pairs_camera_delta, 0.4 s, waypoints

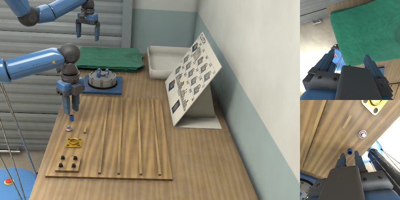R -299 34 1459, -7 89 46, -67 30 -68, 30. L -322 -328 1990, -7 89 46, 93 22 -28, 94. Base. Camera 777, 7 -89 -46

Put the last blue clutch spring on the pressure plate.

R: position x=-1 y=+22 z=+12 rotation rx=-0.2 ry=+0.1 rz=-0.1 | L: position x=+0 y=+0 z=+0 | base forward=+0 left=+0 turn_left=+0.0
